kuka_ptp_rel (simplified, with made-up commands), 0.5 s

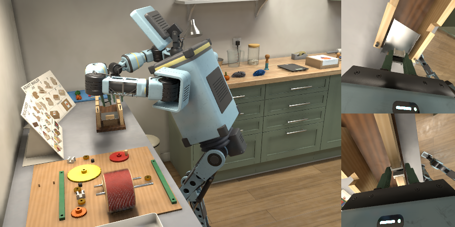R joints 123 25 -108 80 -79 77 108, 575 -146 928, 0 1 -100, -82 -57 0, 38. L joints 121 25 -94 92 -80 81 25, 520 68 983, -1 -14 -99, -66 -75 11, 26. Torso joints 427. Base. Camera -539 1640 1620, 36 -86 -36, -93 -37 -4

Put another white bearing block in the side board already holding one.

R: PTP_REL {A1 2.36, A2 0.42, A3 1.41, A4 0.05, A5 1.59, A6 2.92, A7 -1.44}
L: GRIP(0.0)
